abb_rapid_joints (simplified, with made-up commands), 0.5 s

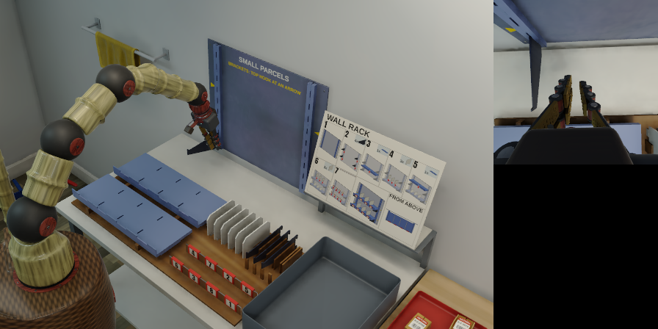R joints -33 41 19 65 -4 35 11, 726 440 160, 30 15 -94, 42 -91 -1, 14. Torso joints 258. Camera 93 -1260 1425, 33 73 -60, 91 -41 1
MoveAbsJ [-33.1,40.9,19.5,64.9,-4.0,35.1,11.4], v10, fine, tool0;
g_MoveTo 14.0;
Set_torso [257.6];

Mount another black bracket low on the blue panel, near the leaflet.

MoveAbsJ [-24.1,33.0,23.6,74.2,0.9,29.7,-1.1], v300, fine, tool0;
